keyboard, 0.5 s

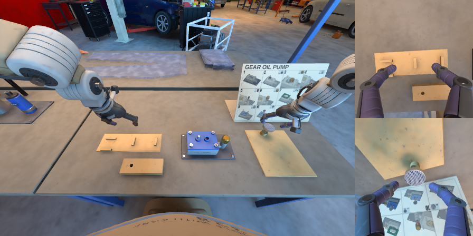R 441 423 342, 12 95 30, -93 1 36, 61, tips 0 -39 146, 0 39 146. L -216 374 304, 0 95 31, 100 1 -2, 72, tips 0 45 146, 0 -44 147. Base. Head 0 48. Camera 517, 0 75 67, 100 0 0

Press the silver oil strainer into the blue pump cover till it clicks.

R> a2 L> x1
